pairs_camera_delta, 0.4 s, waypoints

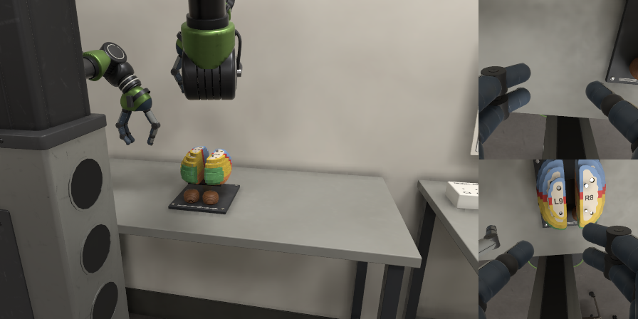R -127 -203 985, 1 95 32, 98 5 -19, 41, tips 0 -30 145, 12 29 147, -12 28 147. L -294 -60 1030, 0 95 32, 98 7 -19, 47, tips 0 33 146, 12 -31 146, -12 -31 146. Base. Camera 452, 0 -95 -32

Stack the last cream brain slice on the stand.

R: position x=-3 y=-2 z=+1 rotation rx=+0.0 ry=+0.0 rz=-0.2 grip=-1 thumb thumb_x=+0 thumb_y=+0 thumb_z=+0 index index_x=+0 index_y=+0 index_z=+0 middle middle_x=+0 middle_y=+0 middle_z=+0 | L: position x=-3 y=-1 z=+1 rotation rx=+0.0 ry=+0.0 rz=-0.2 grip=+1 thumb thumb_x=+0 thumb_y=+0 thumb_z=+0 index index_x=+0 index_y=+0 index_z=+0 middle middle_x=+0 middle_y=+0 middle_z=+0 | base forward=-1 left=-15 turn_left=+0.0
